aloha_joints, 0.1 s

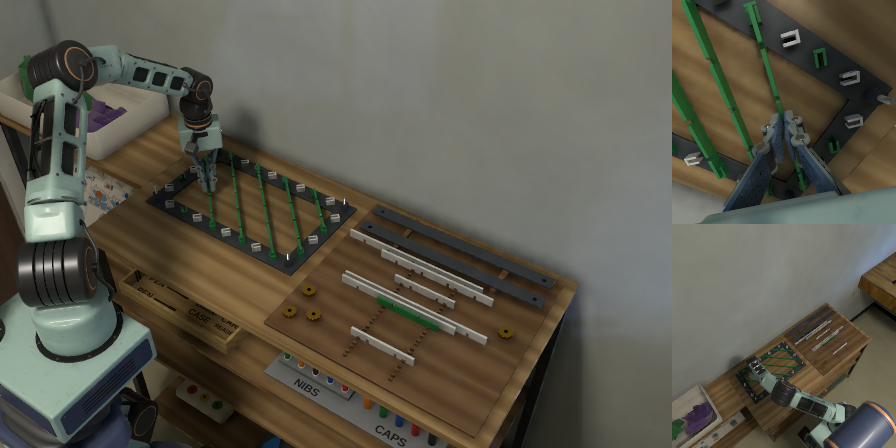R joints -43 53 -36 84 36 54 -49, 572 194 38, 1 1 -100, -70 71 0, 4. Torso joints 331. Base. Camera -388 -826 1147, 61 41 -67, 55 -83 0
[-0.745, 0.932, -0.636, 1.467, 0.636, 0.944, -0.848, 0.03, 0.331, 0.000, 0.000, 0.000]

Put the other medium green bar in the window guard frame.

[-0.745, 0.931, -0.636, 1.468, 0.637, 0.943, -0.849, 0.14, 0.331, 0.000, 0.000, 0.000]
